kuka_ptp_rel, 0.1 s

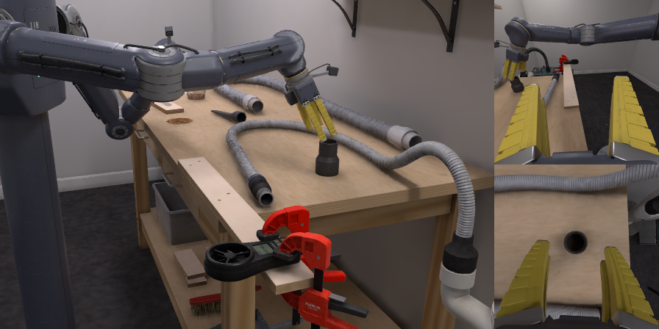R joints 80 9 -75 57 -144 87 6, 842 -30 119, 43 12 -90, 26 -97 0, 88. L joints 8 30 14 138 -102 85 -47, 406 175 250, 28 -96 -7, -95 -29 11, 110. Camera 733 -1341 478, -6 94 -33, 100 7 0

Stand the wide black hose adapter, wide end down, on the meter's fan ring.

R: PTP_REL {A1 -0.66, A2 -0.88, A3 0.14, A4 -2.09, A5 0.15, A6 -1.41, A7 -0.52}
R: GRIP(88.0)
